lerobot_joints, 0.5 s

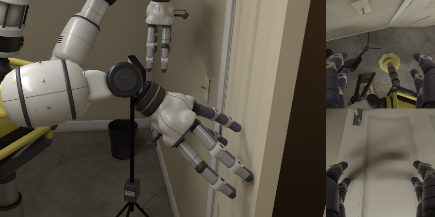R joints 132 26 -115 75 -76 45 117, 1002 -149 1322, 76 32 -57, -39 92 0, 202, tips 29 -117 235, 29 117 235, -29 117 234, -29 -117 234. L joints -5 137 35 97 -38 103 -36, 485 469 1317, 0 0 -100, 38 -92 0, 202, tips 29 117 235, 29 -117 234, -29 -117 234, -29 117 234. Torso joints 519. Camera 1241 -1075 1892, -39 82 -43, 90 44 3
{"right_j1.pos": 131.9, "right_j2.pos": 26.2, "right_j3.pos": -114.9, "right_j4.pos": 74.7, "right_j5.pos": -76.2, "right_j6.pos": 44.8, "right_j7.pos": 117.5, "right_grip.pos": 100, "right_thumb_x.pos": 29.5, "right_thumb_y.pos": -116.7, "right_thumb_z.pos": 234.6, "right_index_x.pos": 29.5, "right_index_y.pos": 116.5, "right_index_z.pos": 234.7, "right_middle_x.pos": -29.5, "right_middle_y.pos": 117.2, "right_middle_z.pos": 234.4, "right_ring_x.pos": -29.5, "right_ring_y.pos": -117.2, "right_ring_z.pos": 234.4, "left_j1.pos": -5.1, "left_j2.pos": 137.4, "left_j3.pos": 35.3, "left_j4.pos": 97.3, "left_j5.pos": -38.3, "left_j6.pos": 102.8, "left_j7.pos": -36.2, "left_grip.pos": 100, "left_thumb_x.pos": 29.5, "left_thumb_y.pos": 116.9, "left_thumb_z.pos": 234.5, "left_index_x.pos": 29.5, "left_index_y.pos": -116.9, "left_index_z.pos": 234.5, "left_middle_x.pos": -29.5, "left_middle_y.pos": -116.9, "left_middle_z.pos": 234.5, "left_ring_x.pos": -29.5, "left_ring_y.pos": 116.9, "left_ring_z.pos": 234.5, "t1.pos": 519.1}

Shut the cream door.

{"right_j1.pos": 122.7, "right_j2.pos": 20.4, "right_j3.pos": -106.7, "right_j4.pos": 57.5, "right_j5.pos": -68.6, "right_j6.pos": 46.6, "right_j7.pos": 97.4, "right_grip.pos": 100, "right_thumb_x.pos": 29.5, "right_thumb_y.pos": -116.6, "right_thumb_z.pos": 234.7, "right_index_x.pos": 29.5, "right_index_y.pos": 116.3, "right_index_z.pos": 234.7, "right_middle_x.pos": -29.5, "right_middle_y.pos": 116.3, "right_middle_z.pos": 234.7, "right_ring_x.pos": -29.5, "right_ring_y.pos": -116.3, "right_ring_z.pos": 234.7, "left_j1.pos": -5.0, "left_j2.pos": 137.3, "left_j3.pos": 35.3, "left_j4.pos": 97.3, "left_j5.pos": -38.2, "left_j6.pos": 102.7, "left_j7.pos": -36.2, "left_grip.pos": 100, "left_thumb_x.pos": 29.5, "left_thumb_y.pos": 116.9, "left_thumb_z.pos": 234.5, "left_index_x.pos": 29.5, "left_index_y.pos": -116.9, "left_index_z.pos": 234.5, "left_middle_x.pos": -29.5, "left_middle_y.pos": -116.9, "left_middle_z.pos": 234.5, "left_ring_x.pos": -29.5, "left_ring_y.pos": 116.9, "left_ring_z.pos": 234.5, "t1.pos": 519.1}
